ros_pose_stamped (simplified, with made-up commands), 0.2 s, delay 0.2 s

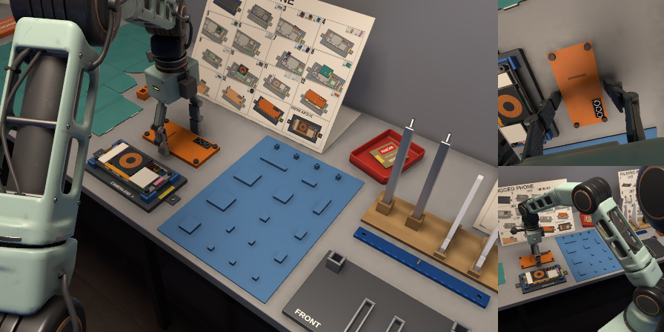R 596 127 22, 0 0 -100, 96 -29 0, 90. Base. Camera -87 -291 671, 68 25 -68, 36 -93 1
pose: {position: {x: 0.5961, y: 0.1267, z: 0.0220}, orientation: {x: -0.802, y: -0.598, z: 0.000, w: 0.001}}
gripper: {position: 0.0898}
base: {forward: 0.0000, left: 0.0000, turn_left: 0.000}

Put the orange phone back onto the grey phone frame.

pose: {position: {x: 0.5962, y: 0.1267, z: 0.0222}, orientation: {x: -0.802, y: -0.598, z: 0.000, w: 0.001}}
gripper: {position: 0.0657}
base: {forward: 0.0000, left: 0.0001, turn_left: 0.000}
